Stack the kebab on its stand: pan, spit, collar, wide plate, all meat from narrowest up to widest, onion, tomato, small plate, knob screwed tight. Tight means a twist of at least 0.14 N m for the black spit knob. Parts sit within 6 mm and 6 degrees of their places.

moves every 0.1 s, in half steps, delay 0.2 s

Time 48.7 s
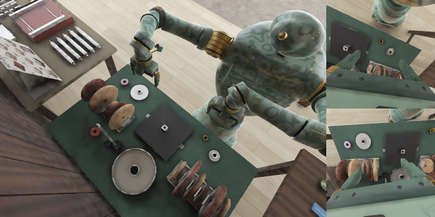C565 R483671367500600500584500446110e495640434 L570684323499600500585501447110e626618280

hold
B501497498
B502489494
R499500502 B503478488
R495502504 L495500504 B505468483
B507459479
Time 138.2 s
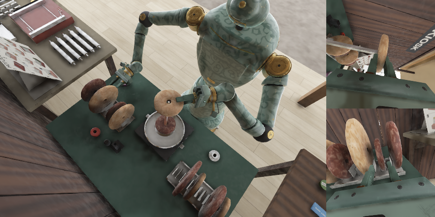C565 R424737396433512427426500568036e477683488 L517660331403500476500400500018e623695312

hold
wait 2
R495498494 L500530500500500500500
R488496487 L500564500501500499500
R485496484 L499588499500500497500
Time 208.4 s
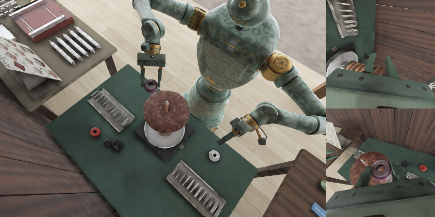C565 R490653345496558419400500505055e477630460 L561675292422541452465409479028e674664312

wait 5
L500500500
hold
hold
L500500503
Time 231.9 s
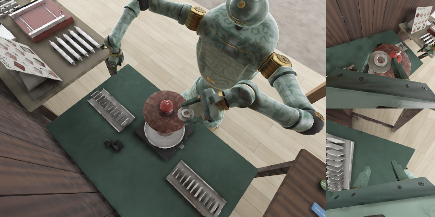C565 R431731429494600497526505596061e473656487 L524652313419557489487500599063e635644306

R495504507
hold
hold
hold
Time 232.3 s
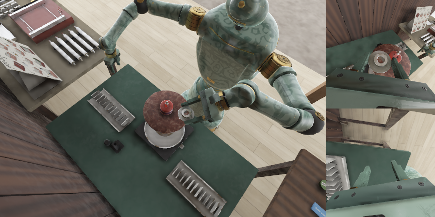C565 R426737435500600500538500593061e472658484 L524652313419557489487500599063e635644306

hold
hold
L481500520
L457502542
L441504557
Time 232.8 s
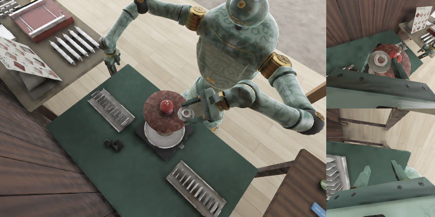C565 R426737435500600500538500593061e473658485 L523652314419557489487500599063e635644306

L438502559500500500500
L445500552e437478520
L457502542
L479516524
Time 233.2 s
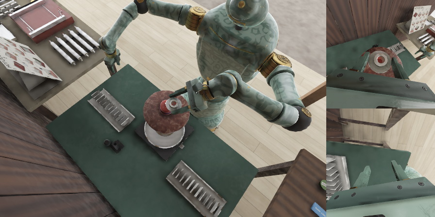C565 R426737435500600500538500593061e473658485 L510653325419558489487500599063e622641308

L495530507
L503534500
L503532500
L501520501
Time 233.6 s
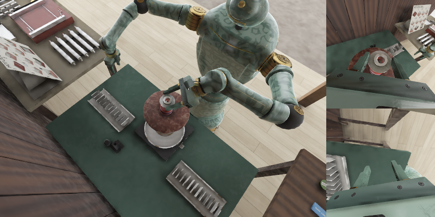C565 R426737435500600500538500593061e473658485 L506657329419557489487500599063e616641310

hold
hold
hold
hold
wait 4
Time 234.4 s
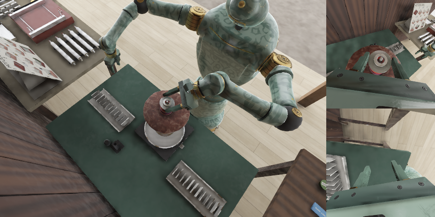C565 R426737435500600500538500593061e473658485 L506661329419557489487500599063e616644309

L504508502
L506518503
L504516502
L504504502500500500517
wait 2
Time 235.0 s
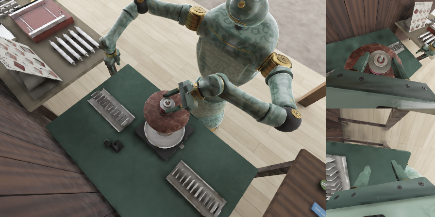C565 R426737435500600500538500593061e473658485 L506664330418557489487500599063e616645308

hold
L500500500
hold
hold
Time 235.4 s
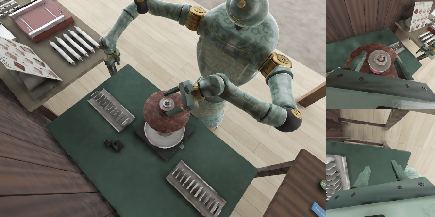C565 R426737435500600500538500593061e473658485 L507664330419557489487500599080e616645308

hold
L520480504
L539464505
L555460499
L566466489
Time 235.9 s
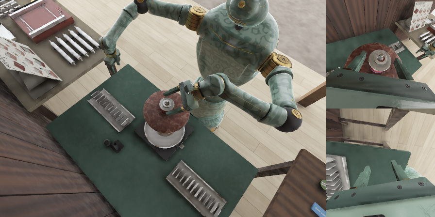C565 R426737435500600500538500593061e473658485 L508663330419557490487500599080e618644308

L581478470
L596490451
L602498446
L602500443
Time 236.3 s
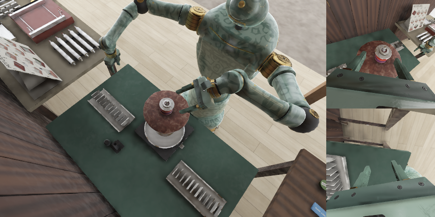C565 R426737435500600500538500593061e473658484 L522655327418557489487500599080e631642306

L602500443e610522514
L602500443e607522522
L600500444e598528528
L595500447e588528531
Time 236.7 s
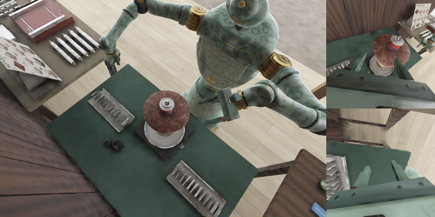C565 R426737435500600500538500593061e473658485 L544655315418557489487500599080e655648307

L579500456e571518530
L558500469
L531500483
hold
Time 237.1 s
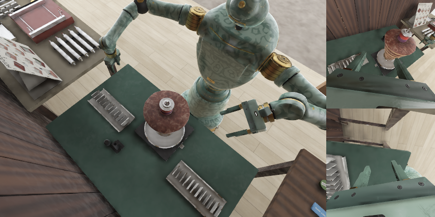C565 R426736435500600500538500593061e473658485 L564655304419557489487500599080e674653314

hold
hold
hold
B501500503
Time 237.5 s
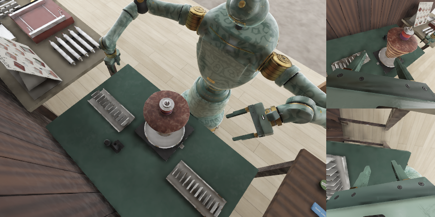C565 R426737435500600500538500593061e473657484 L568656302419558489487500599080e677654315

B504499507
B508498513
B511497518
B514497523
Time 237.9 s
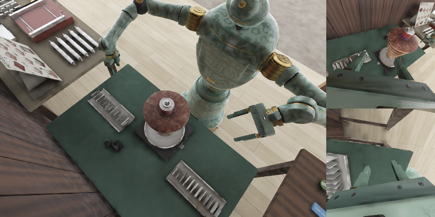C565 R426736431499600500536500593061e471657483 L569655301419557488485500599080e678654315

B516497527
B518496531
B521495535
B523495538
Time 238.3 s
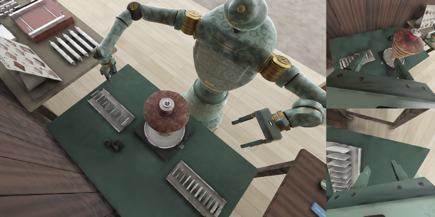C565 R422737414500600500529500596061e464657470 L574656294420558482478500598080e681654317

B524495540
B525495542
B526495543
B526495544
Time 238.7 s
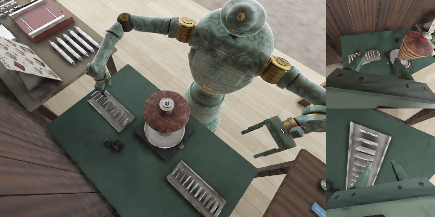C565 R418737386500600500518500598061e454657447 L583656285423558473467500594080e687654320

B526495544
B526495542
B525495540
B522496538
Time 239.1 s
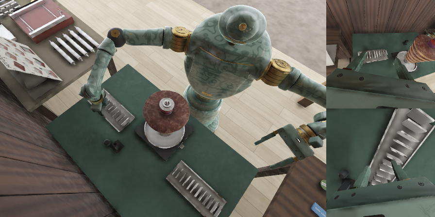C565 R418737354500600500505500600061e446657420 L595656276427558463455500589080e694654324

B521496535
B519496531
B516496527
L501498502 B513497523
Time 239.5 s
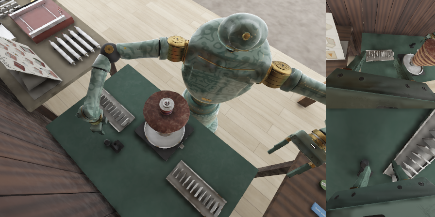C565 R421736327499600500494500600061e442657394 L606656269432557455445500583080e699654328

B511498518
B508498512
B504499507
hold
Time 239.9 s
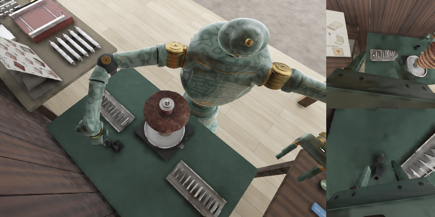C565 R425737312499600500487500599061e440657379 L613656266435557451440500580080e702654331

hold
hold
hold
hold
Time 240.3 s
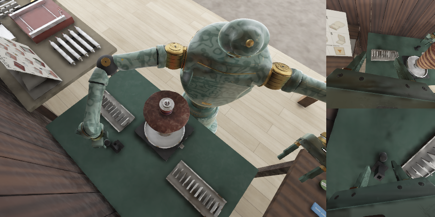C565 R425737310499600500487500599061e440657376 L614655266435557450439500579080e702654331

hold
R497526507
R495552513
R495562513
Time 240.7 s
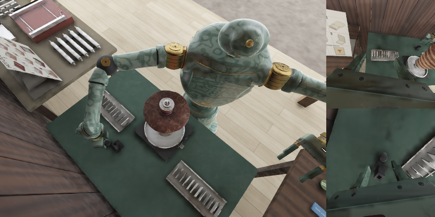C565 R425737310500600500487500599061e440657376 L614656265435558450439500579080e702654331

R498558509
R501556504
R500548502
R500528500
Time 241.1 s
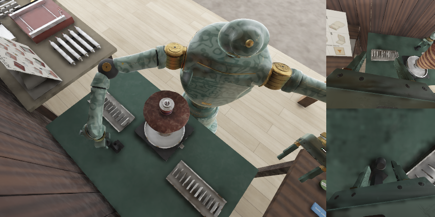C565 R424750313500600500486500599061e441662375 L614656265435558450439500579080e702654331

hold
hold
R500498502500502498465
hold
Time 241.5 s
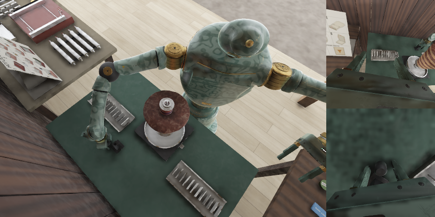C565 R424756313500600500486500599061e441665373 L614656265435558450439500579080e702654331

R500498500500500500500
hold
hold
R500500500500500500493
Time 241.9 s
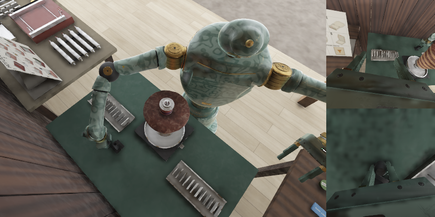C565 R424756313500600500487500599031e441665373 L614656265435558450439500579080e702654331

hold
R500498502500500500504
hold
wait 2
R500468500
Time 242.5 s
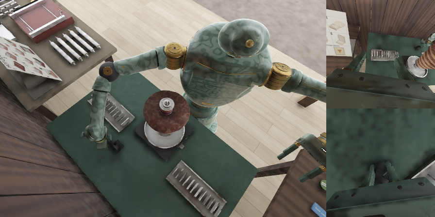C565 R424756313500600500487500599031e441665373 L614656265435558450439500579080e702654331

R500434500
R500408502
R501394504
R500384502
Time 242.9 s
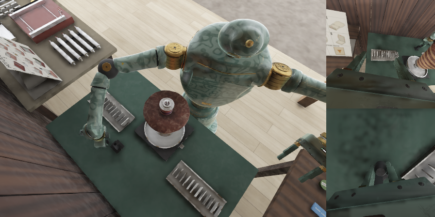C565 R424746312500600500487500599031e440663375 L614656265435558450439500579080e702654331

R500380502
R500396502
R502424502
R500460502
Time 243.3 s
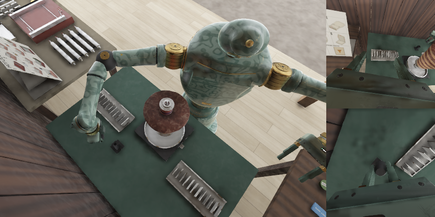C565 R424722312500600499487501599031e439656382 L614656265435557450439500579080e702654331

hold
R500498500
hold
hold
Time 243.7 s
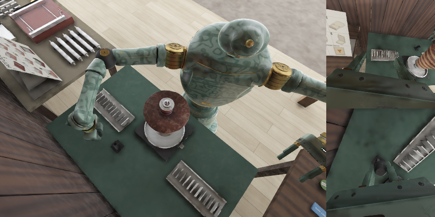C565 R424715313500600500487500599031e439654383 L614656265435558450439500579080e702654331

hold
B499500497
B496501487
B492501472
B488502458
B485503447
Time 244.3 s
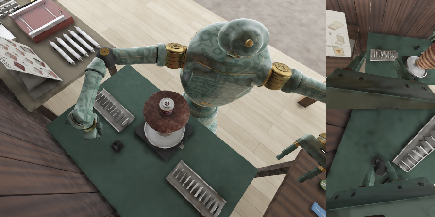C565 R423715316500600501489499599031e439654385 L612656265434558451440500580080e701654330

B482504437
B480504431
B479504427
B479504428
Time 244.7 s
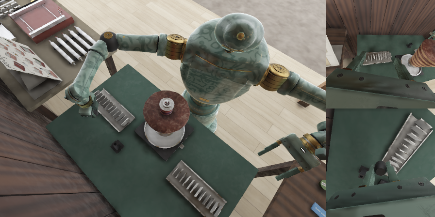C565 R413715347500600500504500600031e440654413 L592656268428558462453500589080e690654318

B480504431
B482504437
B484503448
B488502460
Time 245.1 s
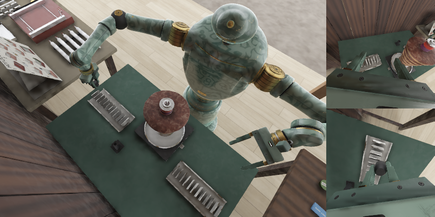C565 R408715392500600500526500597031e448654451 L566656277421558478474500596080e673654305

B492502473
B496501487
hold
hold
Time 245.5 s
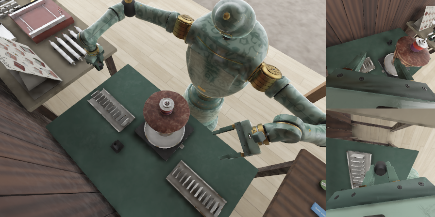C565 R410715419500600500538500593031e457654473 L552655285419558488486500599080e661653299

hold
hold
R501494501 L501494501
R503482500e503504503 L503482503e496498498
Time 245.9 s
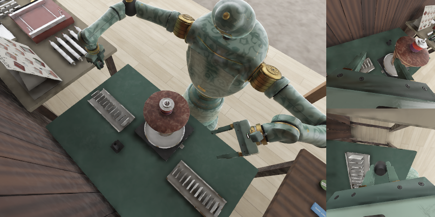C565 R410715420500600500538500592031e458654474 L551656286419558489486500599080e661654299

R503466500e504506504 L504466504499500501500e489498497
R501466501e504498502 L503466503e489494497
R501468501e504486499 L501468501e492486500
R501466501499500501500e504480499 L501466501e493480501
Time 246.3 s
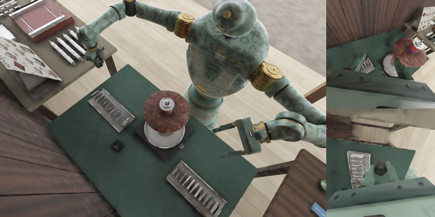C565 R410709420500600500538500592031e458654474 L552651286419557488486501599080e660653298

R501462501e506476497 L501462501e493476501
R501458499e506472495 L501456501e490472501
R501456499e505470493 L500456500e490470501
R500462500e505474493 L499462499e490474501
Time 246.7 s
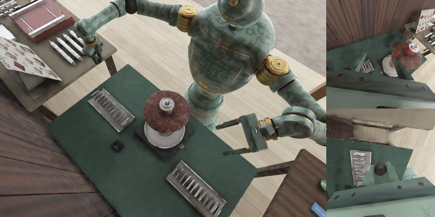C565 R410701420499600500538501592031e459650474 L552642286419557488486501599080e658649298

R500464500e505476490 L499462499e489478502
R500470500501500499500e505478490 L499470499e491480502
R501484501e505490490 L499484499501500499500e491490502
Re502504496 Le493502501
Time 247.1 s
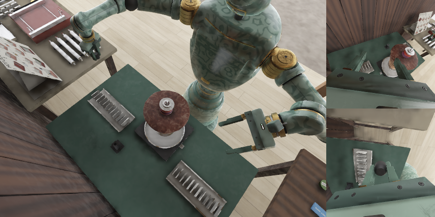C565 R410693420500600500538500592031e460644472 L552634286419557488486501599080e656643299

hold
hold
hold
hold
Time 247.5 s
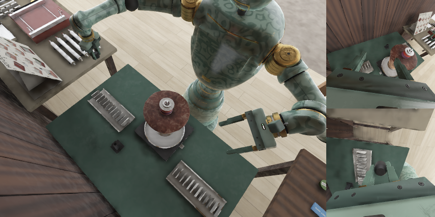C565 R410692420500600501538499592031e460644471 L551633285419558489486500599080e654642299

R516488485499486499500 L501498501
R534478469499470499500
R550470457500458500500
R559464449500450500500
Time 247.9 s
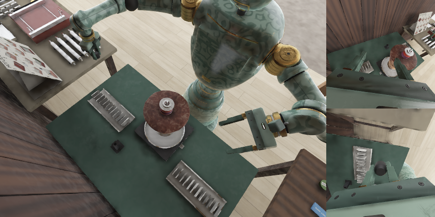C565 R412690418500600500531500595031e460644471 L551633286419558489486500599080e654642299

R564460445500446500500
R564460443500446500500
R565462441499446499500
R564462443499446499500
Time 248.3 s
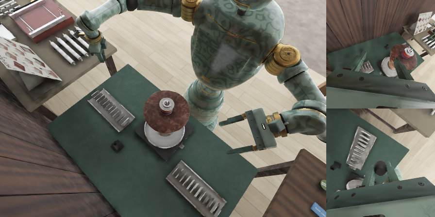C565 R425683407499600500495500600031e460642469 L552633285419558489486500599080e654642299

R565462444500446500500
R564462445501446499500
R565462444500446497500
R564460443499446499500
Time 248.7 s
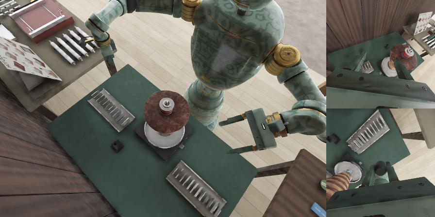C565 R439675394499600500456500590031e459640461 L552633285419558489486500599080e654642299

R562460444500446500500
R564462445500446500500e503468446
R565462444499446499500e507456451
R565462444499446499500e510460448
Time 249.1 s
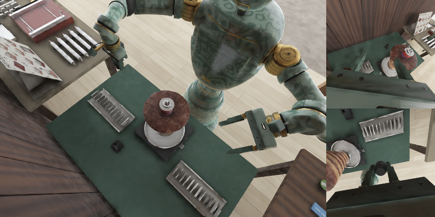C565 R452667382500600501423500564031e458636450 L552633285419558489486500599080e654642299

R564462445497448500500e513462445
R564462445500448500500e516468443
R562460444500446500500e522466435
R564462443499446499500e524468440
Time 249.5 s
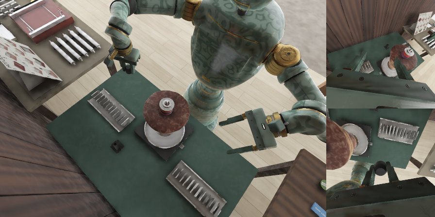C565 R466659369500600500404500528031e460627439 L552633285419558489486500599080e654642299

R565460444497446500500e530464438
R564464445497446500500e533464441
R564462445497446500500
R564466445500448500500e543474437 Le499500499
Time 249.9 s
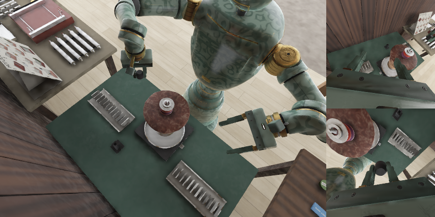C565 R480650356500600501401500487031e466620425 L551633285419558489486500599080e654642299

R564470443500448500500e549474437
R564478443499448499500
R564484445497448500500
R562492450497448500500
